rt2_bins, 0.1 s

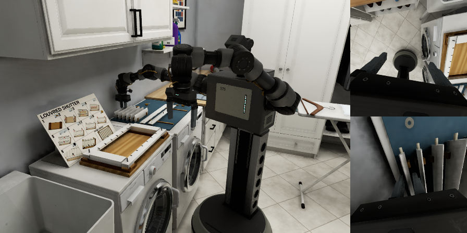R 233 -894 44, 0 0 -100, -37 93 0, 22. L 605 59 335, 0 0 -100, 0 -100 0, 110. Base. Camera 1250 647 692, -67 -65 -37, -69 72 0

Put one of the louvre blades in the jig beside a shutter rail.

0 128 128 128 128 128 128 255 128 128 128 128 128 128 0 128 128 128
